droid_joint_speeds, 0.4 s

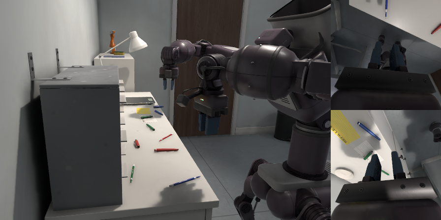R joints 111 95 -70 117 100 -87 -23, 649 -327 155, 0 0 -100, -95 32 0, 26. L joints 105 90 -62 115 98 -90 65, 659 305 152, -1 0 -100, 23 -97 0, 21. Torso joints 88. Camera 911 946 392, -18 -95 -27, -98 18 2

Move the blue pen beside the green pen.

[-0.29, -0.13, -0.06, -0.43, -0.18, 0.22, -1.80, 0.72, -0.09, -0.18, -0.17, -0.48, -0.18, 0.17, -0.12, 0.77, -0.001]
